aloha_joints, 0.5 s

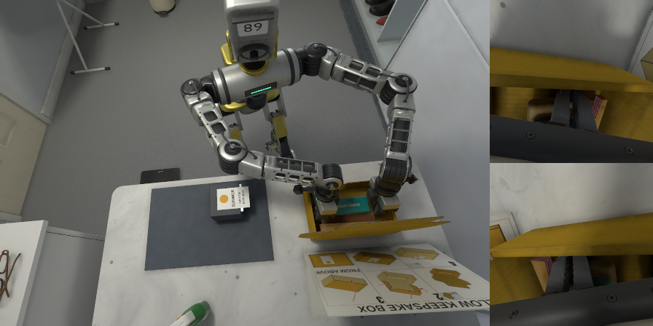R joints 96 -7 -99 58 81 -84 -12, 551 57 46, 31 -13 -94, -92 20 -34, 7. L joints 93 43 -93 79 81 -73 -65, 595 252 45, 33 -1 -94, 92 -23 33, 6. Torso joints 222. Base. Camera 656 -168 910, -40 4 -91, 29 95 -8
[1.621, 0.747, -1.627, 1.384, 1.415, -1.276, -1.139, 0.05, 1.682, -0.128, -1.735, 1.005, 1.411, -1.467, -0.201, 0.06, 0.222, 0.000, 0.000, 0.000]

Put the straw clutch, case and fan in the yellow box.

[1.581, 0.743, -1.630, 1.388, 1.401, -1.238, -1.132, 0.07, 1.639, -0.140, -1.743, 0.981, 1.393, -1.433, -0.203, 0.08, 0.222, 0.000, 0.000, 0.000]
